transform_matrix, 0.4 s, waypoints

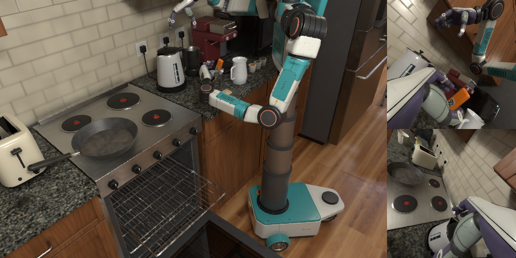R 477 -202 1282, 0 0 -100, 100 0 0, 93, tips 15 -10 122, 21 103 119, 4 105 123, -13 105 119, -28 101 98. L 321 -148 1090, -69 -72 -5, -66 66 -36, 50, tips 15 -15 122, 21 -79 123, 4 -80 123, -12 -81 120, -28 -87 105. Camera 439 1237 1678, 1 -82 -57, -100 3 -7
right matrix: 0.000 1.000 -0.001 0.477 1.000 0.000 0.000 -0.202 0.000 -0.001 -1.000 1.282; gripper: 0.093; thumb: 0.015 -0.010 0.122; index: 0.021 0.103 0.119; middle: 0.004 0.105 0.123; ring: -0.013 0.105 0.119; little: -0.028 0.101 0.098
left matrix: -0.296 -0.658 -0.693 0.321 0.219 0.659 -0.719 -0.148 0.930 -0.365 -0.051 1.090; gripper: 0.050; thumb: 0.015 -0.015 0.122; index: 0.021 -0.079 0.123; middle: 0.004 -0.080 0.123; ring: -0.012 -0.081 0.120; little: -0.028 -0.087 0.105

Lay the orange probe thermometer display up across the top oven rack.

right matrix: 0.000 1.000 -0.001 0.477 1.000 0.000 0.000 -0.201 0.000 -0.001 -1.000 1.282
left matrix: -0.296 -0.658 -0.692 0.307 0.220 0.658 -0.720 -0.163 0.930 -0.365 -0.050 1.089; gripper: 0.032; thumb: 0.015 -0.023 0.122; index: 0.021 -0.072 0.123; middle: 0.004 -0.071 0.123; ring: -0.012 -0.071 0.120; little: -0.028 -0.073 0.108
